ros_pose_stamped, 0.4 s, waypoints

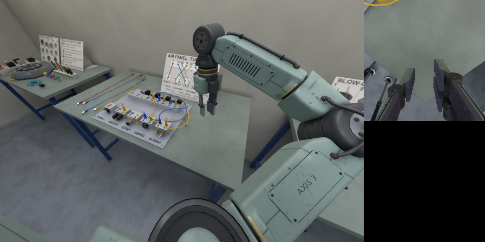R 636 43 1040, -3 -12 -99, 65 -76 7, 26. Base. Camera 235 24 1354, 69 22 -69, 30 -95 0
pose: {position: {x: 0.6361, y: 0.0430, z: 1.0398}, orientation: {x: 0.937, y: 0.342, z: -0.038, w: 0.053}}
gripper: {position: 0.0263}
base: {forward: 0.0000, left: 0.0000, turn_left: 0.000}

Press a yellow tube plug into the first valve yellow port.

pose: {position: {x: 0.6361, y: 0.0433, z: 1.0398}, orientation: {x: 0.937, y: 0.342, z: -0.038, w: 0.053}}
base: {forward: -0.0056, left: 0.0351, turn_left: -0.023}
